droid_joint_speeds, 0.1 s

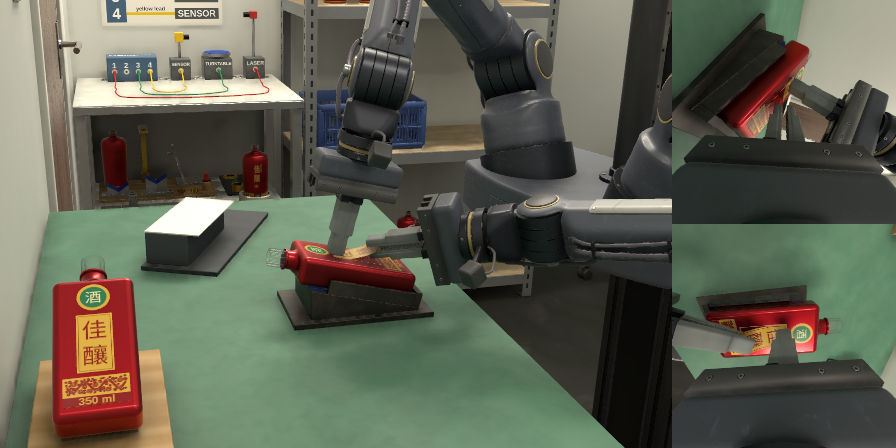R joints -24 56 8 82 -46 50 -17, 538 25 912, 23 -6 -97, 94 -23 24, 0. L joints 61 84 59 122 -11 -16 3, 487 44 908, 62 -75 -24, 29 -7 96, 6. Torso joints 540. Base. Camera 1059 929 1291, -47 -82 -32, -87 49 2

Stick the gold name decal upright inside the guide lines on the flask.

[0.00, 0.00, 0.00, 0.00, 0.00, 0.00, 0.00, 1.00, 0.07, 0.04, -0.04, 0.09, -0.05, -0.05, -0.03, 0.93, 0.000, 0.000, 0.000, 0.00]
